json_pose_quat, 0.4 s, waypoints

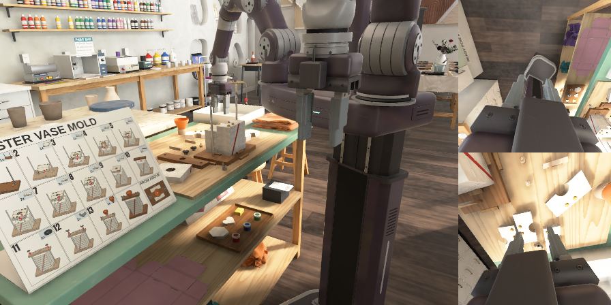R 56 -608 997, 1 2 -100, 44 -90 -1, 50. L 339 288 1156, -1 -1 -100, 35 -94 0, 42. Base. Camera 700 655 1307, -45 -83 -34, -88 48 -3
{"right": {"position": [0.056, -0.608, 0.997], "rotation": [0.007, -0.974, -0.225, -0.005], "gripper": 0.050}, "left": {"position": [0.339, 0.288, 1.156], "rotation": [0.003, 0.984, 0.178, -0.005], "gripper": 0.042}, "base": [0.000, 0.000, 0.000]}

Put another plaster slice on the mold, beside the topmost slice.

{"right": {"position": [-0.007, -0.691, 0.924], "rotation": [0.003, -0.971, -0.238, -0.001]}, "left": {"rotation": [0.002, 0.984, 0.178, -0.004]}}
